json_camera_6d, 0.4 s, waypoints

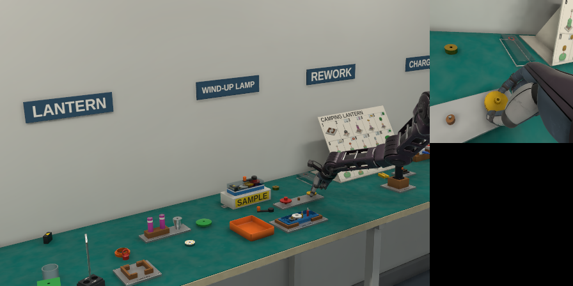R 384 194 2028, -38 87 32, 23 -25 94, 19, tips 12 17 105, 13 61 105, 5 37 53, -8 36 47, -18 35 42. Base. Camera 737, -3 -97 -25
{"arm": {"position": [0.384, 0.194, 2.028], "rotation": [-0.896, -0.430, 0.108, 0.232, -0.247, 0.941], "gripper": 0.019, "thumb": [0.012, 0.017, 0.105], "index": [0.013, 0.061, 0.105], "middle": [0.005, 0.037, 0.053], "ring": [-0.008, 0.036, 0.047], "little": [-0.018, 0.035, 0.042]}, "base": [0.000, 0.000, 0.000]}

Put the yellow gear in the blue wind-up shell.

{"arm": {"position": [0.370, 0.161, 1.985], "rotation": [-0.919, -0.394, -0.027, 0.080, -0.251, 0.965], "gripper": 0.003, "thumb": [0.014, 0.033, 0.101], "index": [0.014, 0.046, 0.102], "middle": [0.005, 0.037, 0.053], "ring": [-0.008, 0.035, 0.047], "little": [-0.018, 0.035, 0.042]}, "base": [0.000, 0.000, 0.000]}
